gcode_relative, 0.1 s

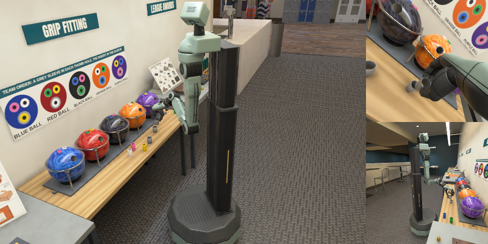R 229 -459 113, 9 -16 -98, 78 -61 17, 29, tips 19 31 148, 30 80 150, 7 80 149, -14 51 69. Base. Camera 552 1426 1100, -24 -85 -48, -96 29 -4

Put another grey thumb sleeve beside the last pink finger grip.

G91 G1 X18.7 Y10.7 Z9.1 A-1.9 B-1.1 C2.2 S14.9
